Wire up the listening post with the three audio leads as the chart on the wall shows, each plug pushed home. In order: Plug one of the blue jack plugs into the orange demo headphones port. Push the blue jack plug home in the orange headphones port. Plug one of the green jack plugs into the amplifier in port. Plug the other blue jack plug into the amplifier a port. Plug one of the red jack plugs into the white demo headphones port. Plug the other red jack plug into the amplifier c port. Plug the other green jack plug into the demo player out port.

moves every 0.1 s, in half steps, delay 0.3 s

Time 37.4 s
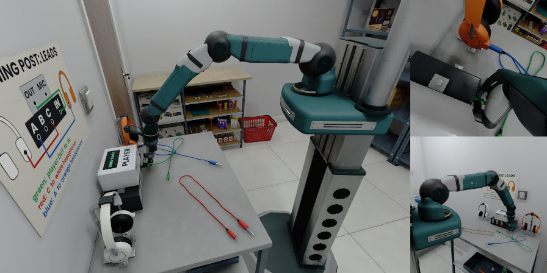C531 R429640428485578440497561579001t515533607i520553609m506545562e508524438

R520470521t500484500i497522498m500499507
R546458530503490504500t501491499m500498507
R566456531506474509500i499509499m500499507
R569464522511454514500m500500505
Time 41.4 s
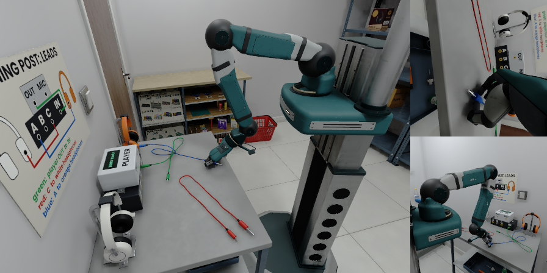C531 R500646440469585542420500440009t517528606i518561607m506544573e510516437

R501498504459556485500i501496499m500500497
R501498504460556491500t500501500i500498500m500500497
R499500504460558495500t500500501m500500497
R501502504459558499500t500499501i500499500m500500497
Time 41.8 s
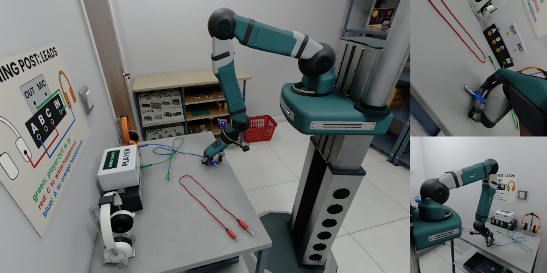C531 R501646440493597522404500471004t518532605i518560607m506544572e512508440

R501502504460556503500m500500499
R503502504463554509500t500499500m500500501
R503500504465550510500m500500502
R505502503468544512500t500499500m500500503
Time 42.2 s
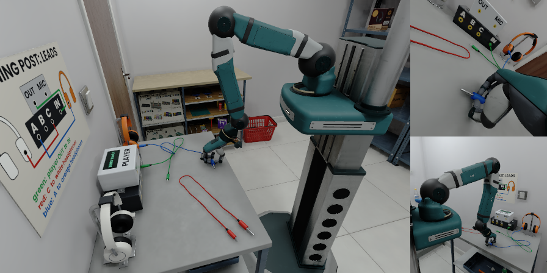C531 R501646439499600494401500512005t518532606i518560608m506544568e513507443

R503502504472538513500i499500500
R502502502481522509500m500500502
R500500500493508505500
Rm500500501
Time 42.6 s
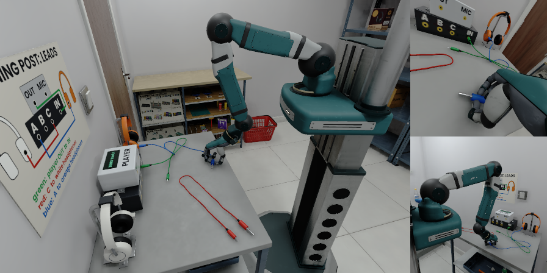C531 R501646439486595472411501545006t518531606i518559608m506544570e511512445

Rm500500501
Rt500501499i500499499
Rt500506498i501495497m500500499
Rt501511496i502490495m500500497
Rt501514494i502488493
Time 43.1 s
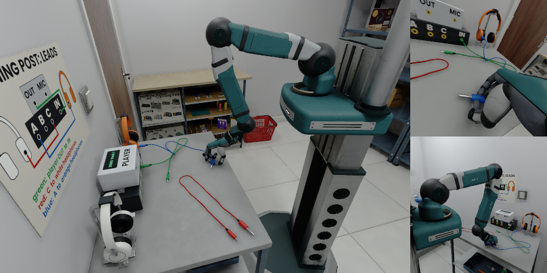C531 R501646439481593467414500551006t518530606i518560608m507543572e510515446

Ri502489494m500500497
Rt501513493i503488494m500500497
Rm500500497
Ri501487493m500500497
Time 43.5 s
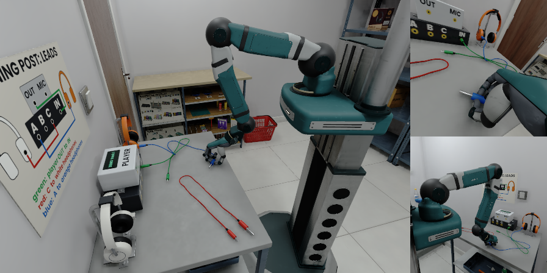C531 R501646439481593468414500551002t518533606i518558607m507543570e510515446

Ri495489494m500500497
hold
hold
Rt503513493m500501498
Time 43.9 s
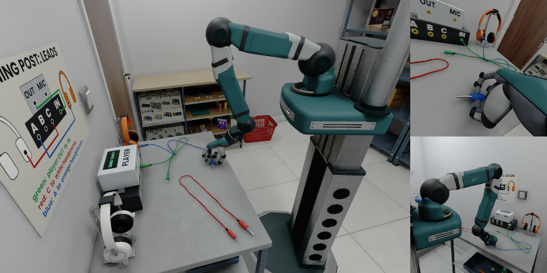C531 R501646439481593468414500551001t516534606i527556606m507543566e510515446

hold
R502496500
R502480502498504498500
R498458498491508495500
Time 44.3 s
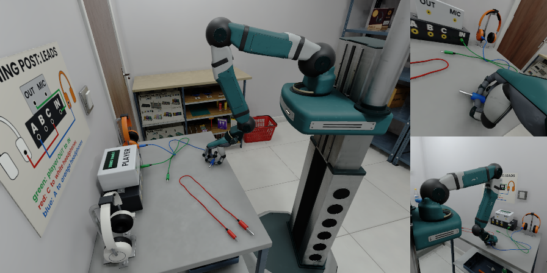C531 R501646439481593468414500551001t517534606i520558607m507544564e510515446

R490436479480516491500
R485428452471520487500
R476450419466520482500
R465482394466520478500
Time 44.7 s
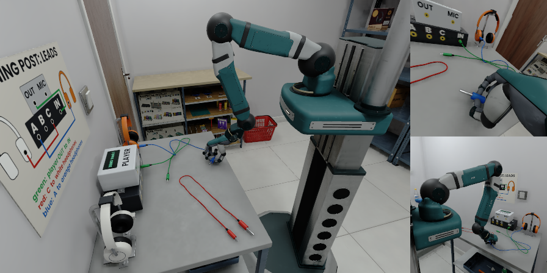C531 R501642439482592466415503553002t517534606i520558607m507544563e512509446

R451500383467522475500
R439504385471524473500
R423504396475530474500
R411504408477534476500
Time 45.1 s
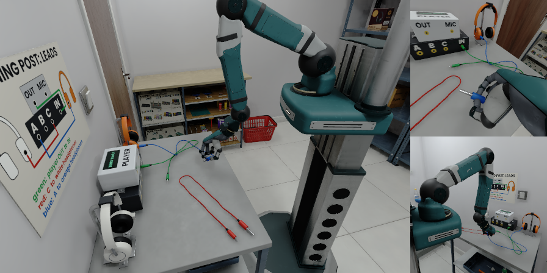C531 R496632423486584448425526561002t518534606i520558607m507544563e519494434

R399504424482536477500
R395504435486536478500
R401510446489532482500
R409516457491528485500t503513493m500501500
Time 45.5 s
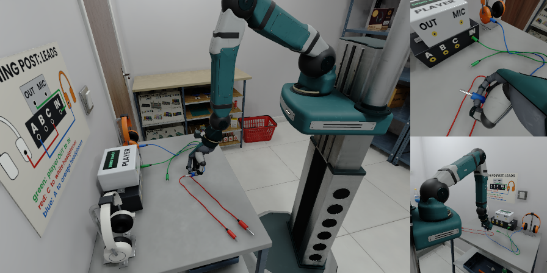C531 R481633401489575435446550568002t518534606i520558607m507544563e522494421

R428524472494522491500
R444530483497516494500
R460528493497510496500
R471522495500506498500
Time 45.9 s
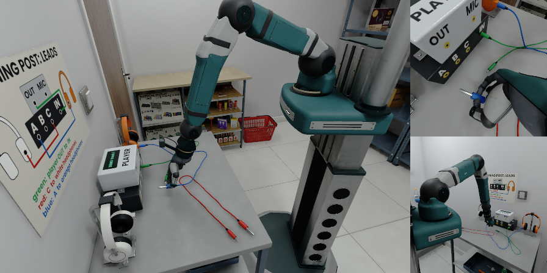C531 R460635388483572432471562573002t518534606i520558607m507545563e519502416

R484512499
hold
hold
hold
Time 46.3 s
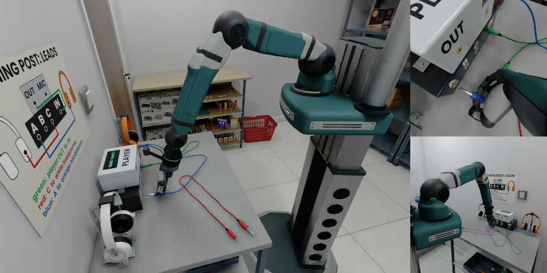C531 R451640386480571433479564574002t519534606i520558607m507545563e515511415

R496502503500502500500
R490504502
R488504500
R487502498
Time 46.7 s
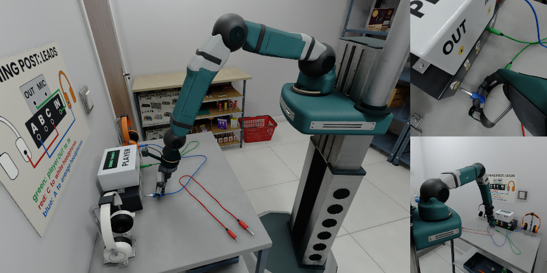C531 R450641386480571433479564574002t519534606i520558607m507545563e515512415

R485500497
R485498497
hold
hold
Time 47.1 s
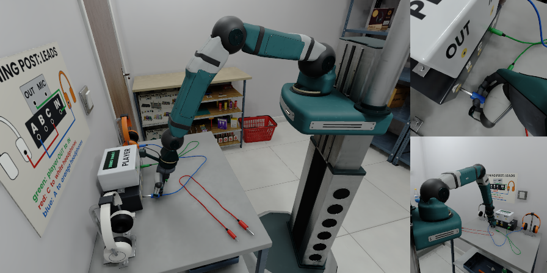C531 R448642386479571433480564574002t519534606i520558607m507545563e514513415

hold
R498500500
R493498497t502514492i501487492
R491496495500502500500
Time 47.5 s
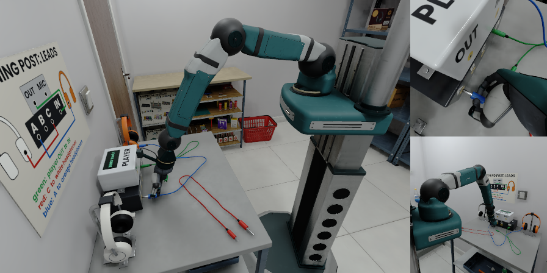C531 R446641385479571433480564574002t519534606i520558607m507545563e514514415

R489494496500502498500
R487496496499504496500
R485498495499506496500
R483496495499508494500
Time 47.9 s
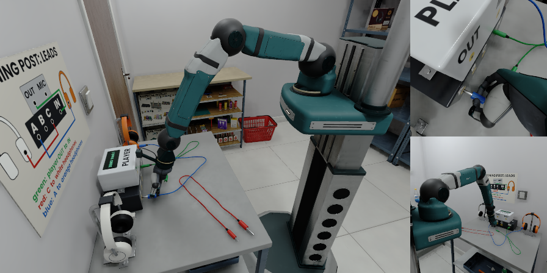C531 R445641385479571433481564574002t519534606i520557607m507545563e514515415

R481496493501508492500
R479496494501510492500
R479498494501510492500
R479498494501508494500t503513493
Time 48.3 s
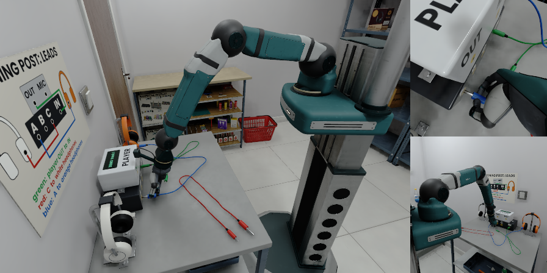C531 R445641385479572434486565575002t518534606i520558607m507545563e514516415

R481500495501508494500
R483500495499506496500
R479500494
R477500494
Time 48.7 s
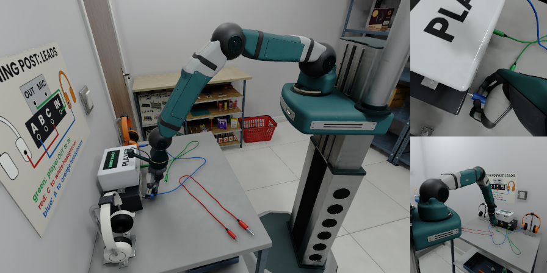C531 R442640384479573435495565575002t517534606i520558607m507545563e513517414

R475500494500500500500
R475500494
R474502492
R481502495
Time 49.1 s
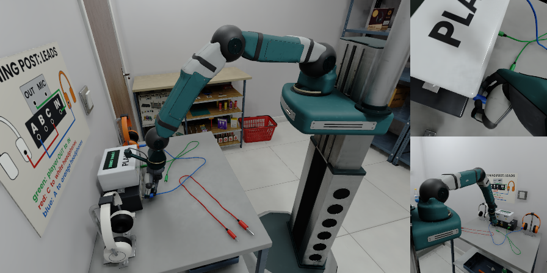C531 R441640384479574436498566576002t514535605i520558607m507545563e513519414

hold
R487502496
hold
hold
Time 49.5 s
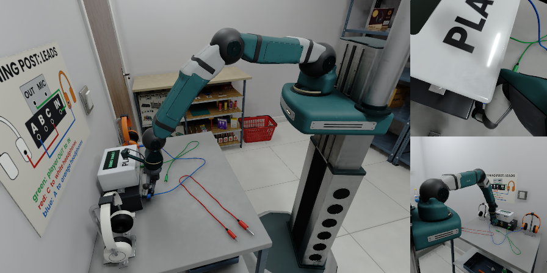C531 R439640383479574436498565576001t513535605i520558607m507545563e513521414

R494502499t503507497i500493496
R498502500t499500500i500499500
R500502500t500498500i500502500
R500500502t500495500i500504500
R510488510t500489500i499511500m500499503
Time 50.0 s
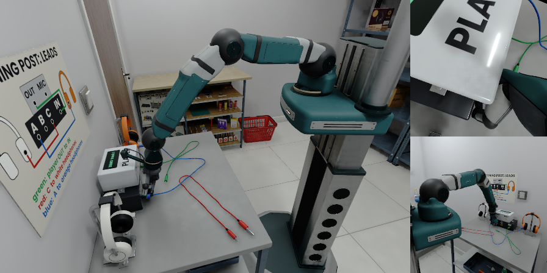C531 R439640383479574436498566576002t513535605i519558607m507545563e513521414

R522474520t502485500i498515500m500499506
R551460522501492504500t503490501i498511500
R577452511502478510500t503496501m500500506
R587458487505458515500m500500506
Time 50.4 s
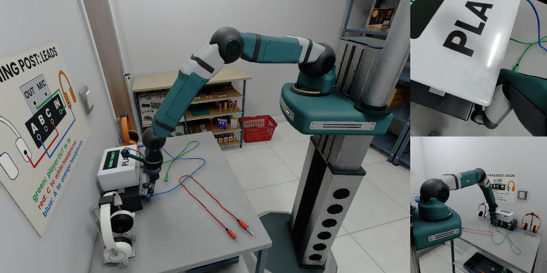C531 R439639384479574436498565576009t512529605i519563607m507545563e513519415

R585468467507444519500t501501500m500499505
R581480455508436523500
R581484451508436525500
R581490451510438525500
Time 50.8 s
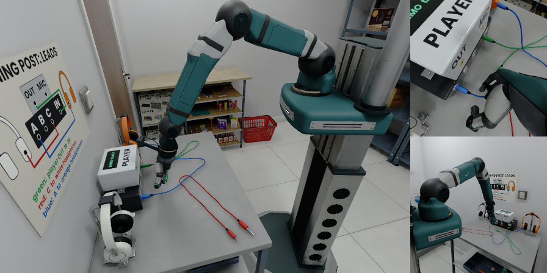C531 R453630386484573434482564575024t515520607i517573607m507544571e518503415

R582494449510438525500
R582498449511438527500
R580498449511438527500
R582500449511440528500
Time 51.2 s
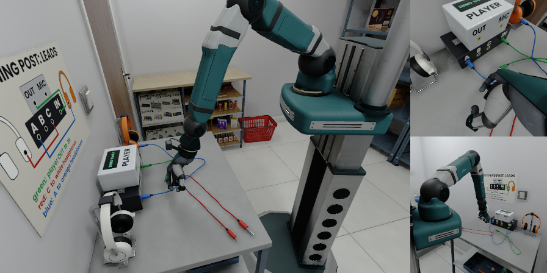C531 R470627377501576435440552560023t516521606i517573607m507543574e525494411

R582500449511440528500
R582502449511440528500
R578508450511442530500
R575528452511444530500
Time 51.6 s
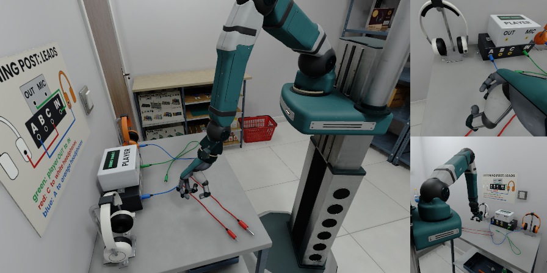C531 R487627368512583445411533530023t516521606i517573607m507543574e530491404

R566548458511450528500
R548554471508464521500
R531548482504478513500
R517528491501488508500
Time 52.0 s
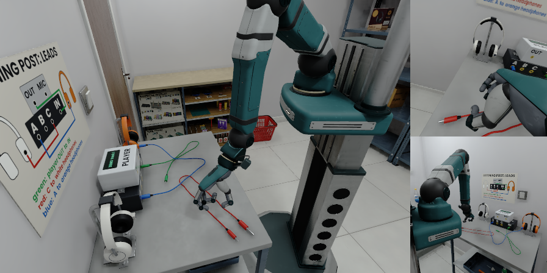C531 R503629359514590459401511491023t516521606i517573607m507543574e535493395

hold
hold
hold
R504514489500498498500t501505500i500495500
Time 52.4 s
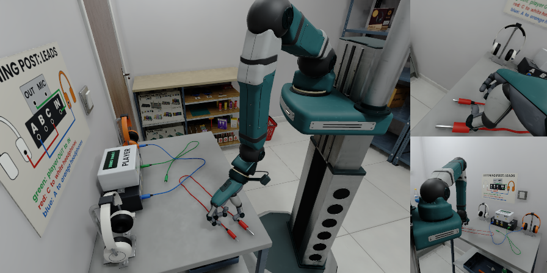C531 R510639356511593465404501472023t516521606i517573607m507543574e534503388

R507526481500496500500
R508530478500496500500
R507526481500496500500i501495500
R505520491t500501500
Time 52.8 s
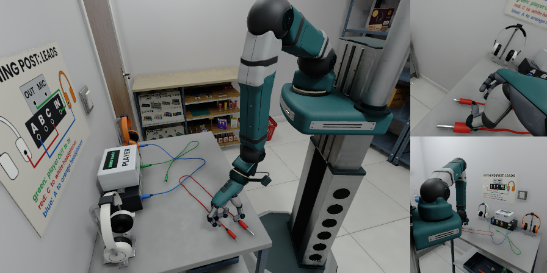C531 R510640355511593465404500472022t516521606i517573607m507543574e534504387

R502514498t500501500i500495500
Rt500503500i500495500
R500504500t500504500
Rt501504500i501495500
